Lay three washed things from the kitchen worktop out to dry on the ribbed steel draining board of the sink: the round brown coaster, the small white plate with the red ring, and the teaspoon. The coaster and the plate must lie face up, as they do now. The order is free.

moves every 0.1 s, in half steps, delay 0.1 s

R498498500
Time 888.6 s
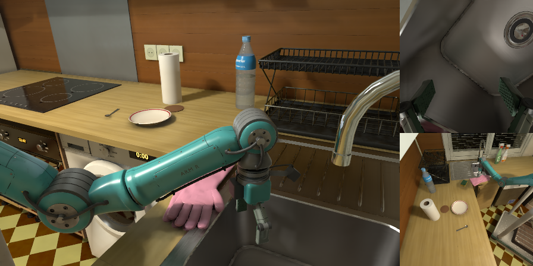C524 R525615376500600500528500404096

R498490500501500496500
R500480500501500487500
R500468500501498477500
R500456500501498471500
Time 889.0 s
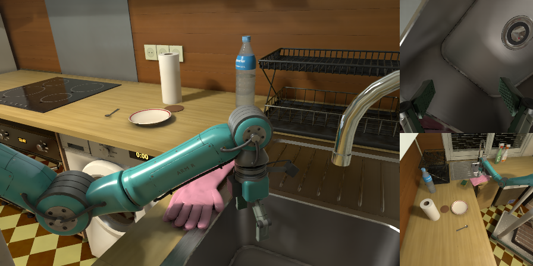C524 R525613376504600500528499404096

R501438504503496470500
R498420511502494473500
R490422537501492479500
R482438570503490487500
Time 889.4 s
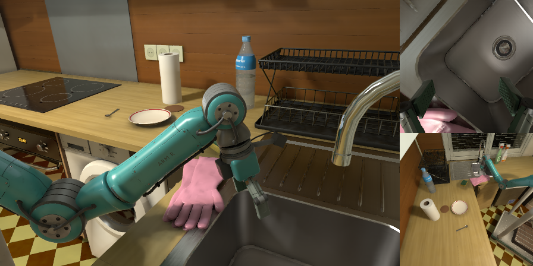C524 R525598378528596502531493405096

R479460591502490491500
R475480601502488493500
R474490605503488495500
R474490605503488497500
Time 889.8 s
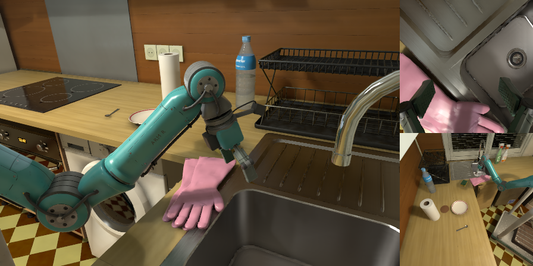C524 R521591399534594507538493408096

R474490605504488499500
R473490603502488501500
R471490604502488501500
R469492604502488501500
